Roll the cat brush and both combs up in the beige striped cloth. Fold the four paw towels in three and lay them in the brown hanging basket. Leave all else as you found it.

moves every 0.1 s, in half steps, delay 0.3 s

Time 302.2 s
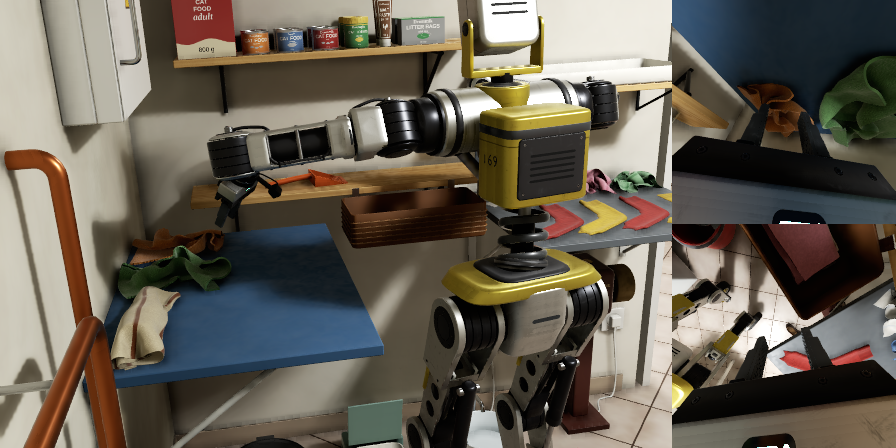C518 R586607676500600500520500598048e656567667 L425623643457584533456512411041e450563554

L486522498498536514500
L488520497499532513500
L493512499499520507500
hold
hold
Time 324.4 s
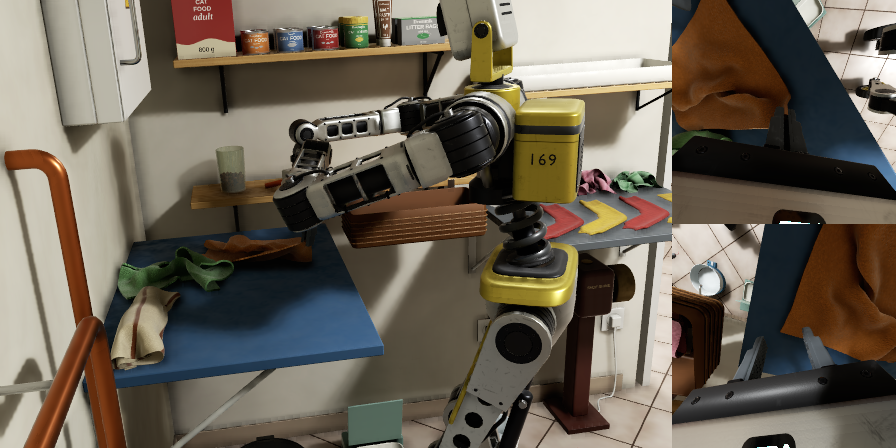C518 R474631663498600497427497432051e545573683 L477631620485598514572520434003e480583540

hold
hold
R500516500
R500530500
R500536500
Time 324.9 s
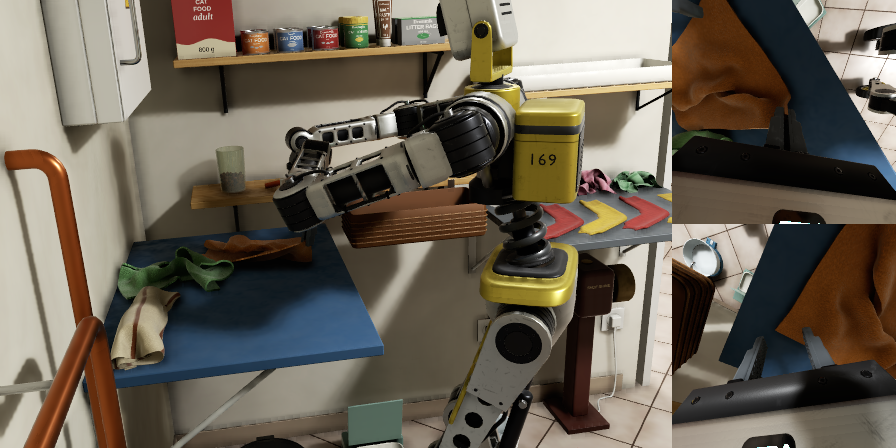C518 R472635664498600497440497420051e543574681 L477631619485598514572520434003e480583540

R500534500
R500526500
R500514500
R500510500
R500510500500500500494
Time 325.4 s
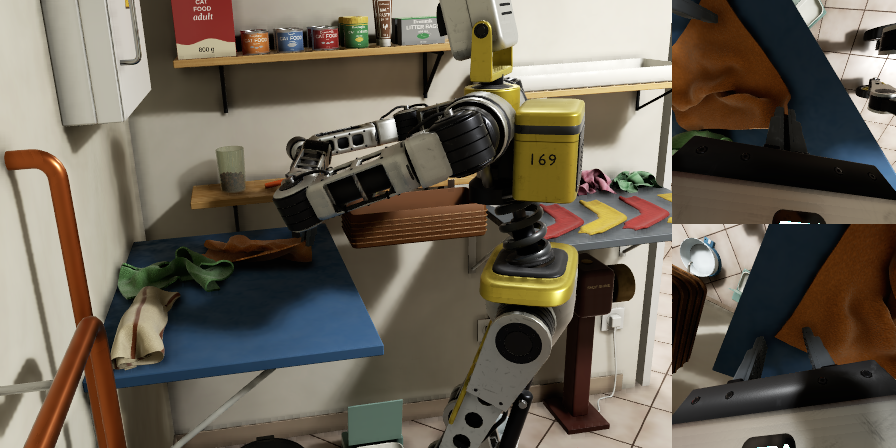C518 R472642664498600497440497420051e543577680 L477631619485598514572520434003e480583540

R499506498
R498504496500500500494
R496504495
R495504493498500501493
R495504493
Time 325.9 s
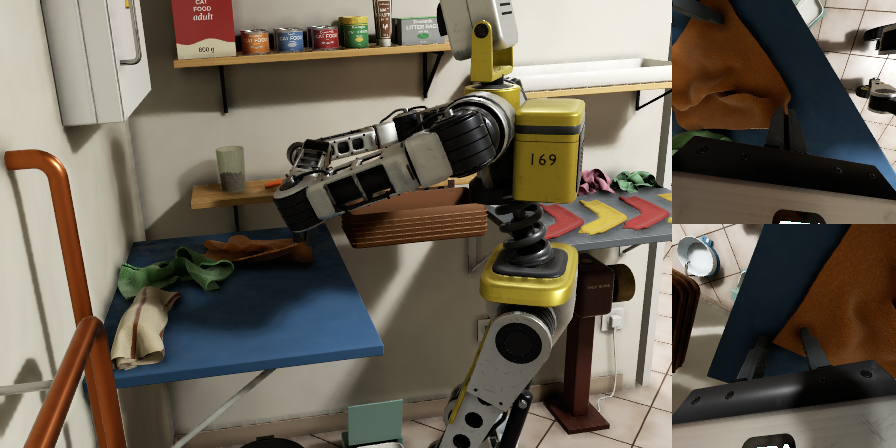C518 R471644664498600497440496420045e543579679 L477631619485598514572520434003e480583540

R497504493498500501494
R497504493
R497504493498500501494
R495504493
R495504493498500501494
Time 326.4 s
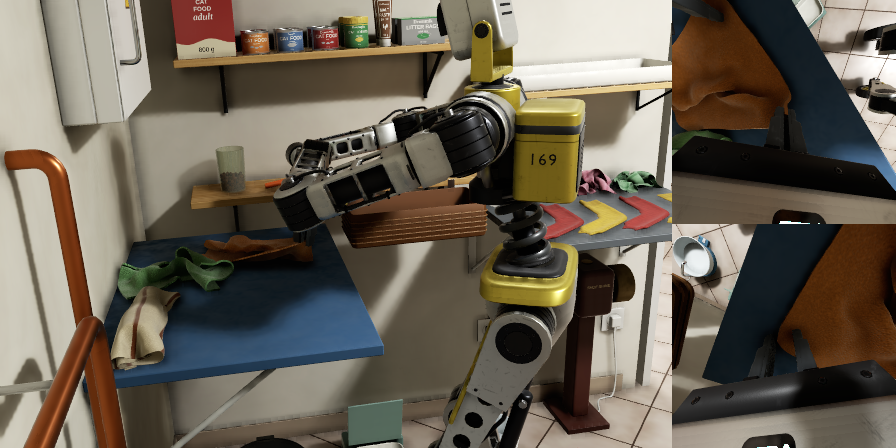C518 R470644663497600496440495420025e542579678 L477631619485598514572520434003e480584540

R495504493496500502500
R497504493495500502493
R497502493493500505493
R495502493493500505500
R496502495495500504500
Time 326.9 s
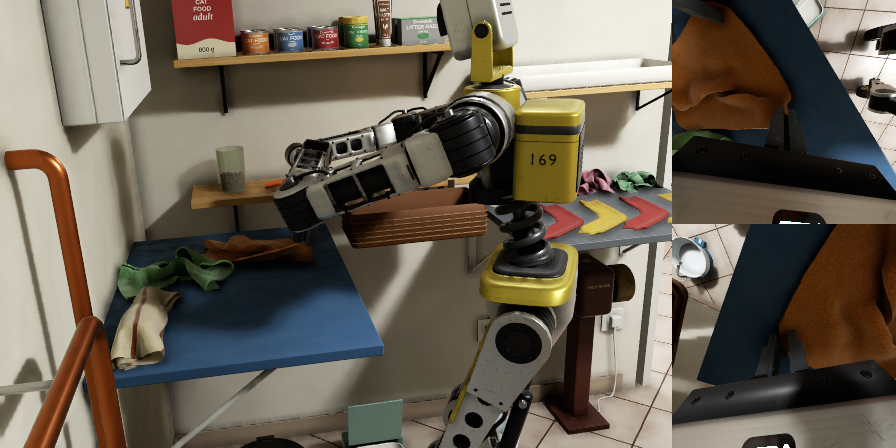C518 R469644661495600494440492420013e542579678 L477631619485598514572520434003e480584540

hold
R501502497500500500490
hold
R500502500
hold
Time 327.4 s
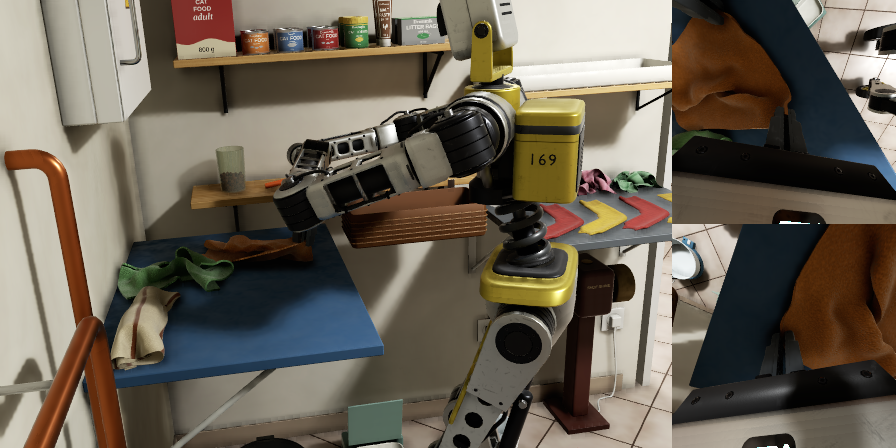C518 R468644660492599490440487421006e543580679 L477631619485598514572520434003e480584540

R500498500
R500484500497502499500 L497496497
R499468503497506497500 L493490494501498497500
R497458503497508497500 L490488493503498497500
R497456503497510499500 L490488493503498497500
R499458503496508500500e500476509 L490488493503498497500
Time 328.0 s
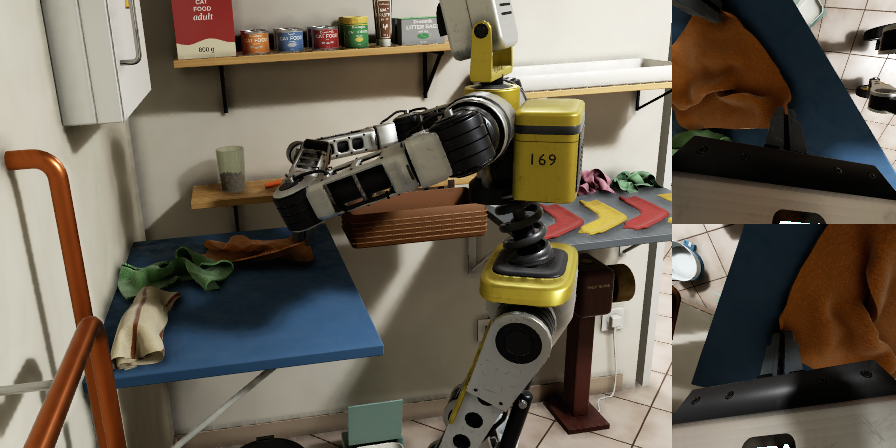C518 R468642660492599489439487422005e543580679 L476631619485598514572520434003e480583540

R500458504495508498500 L490488493503498497500
R498458505497508497500 L490490493503498497500
R497456503497512497500 L490486493503498497500
R497448497491520495500 L485466491504494494500
R497440493489528494500 L479446487507492490500
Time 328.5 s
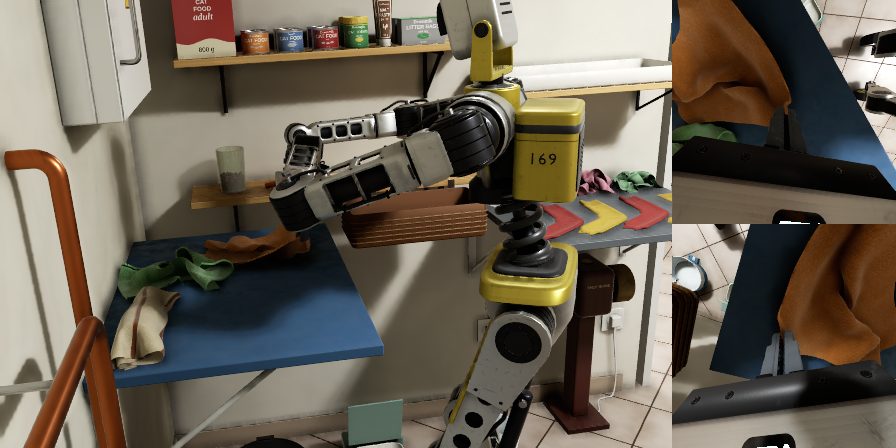C518 R468631661493599486433485427005e543574681 L474627617488598516574520436003e479582537

R498436490488532492500 L476436484508492488500
R498434490488532492500 L476434484510492487500
R498434490486534493500 L476434484510492487500
R498436490486534493500 L476438484508492488500
R501442487488532492500 L480442485509492490500
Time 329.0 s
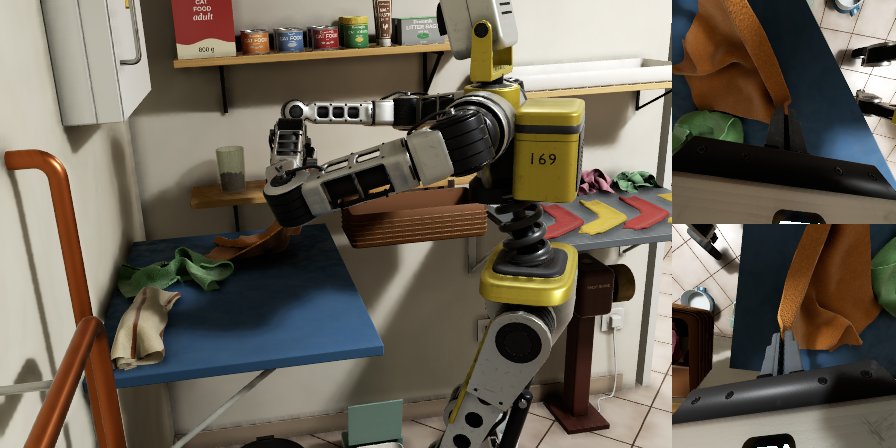C518 R467615660494598479418483445005e542569681 L469615614495598521579517441003e477579533

R503448483488530492500 L484448483509494490500
R507452482488528492500e502480505 L486452482507494490500
R505452482488528492500 L488452483507492490500
R505452482489528494500 L487452481508492488500
R507452482489530494500 L487450481508492488500
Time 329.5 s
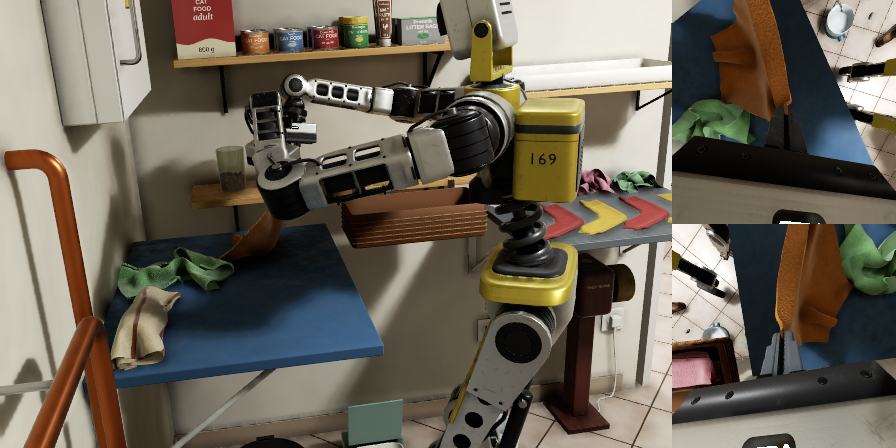C518 R467599656493595470405485474004e541564681 L463599610503596529584513448003e475573528

R508452483488530492500 L487452481509494490500
R507452482486528493500 L487452481507494490500
R507456477489526494500 L490456478507494490500
R511460471491522495500 L494460476505494491500
R514462468491520495500 L498464475506494493500
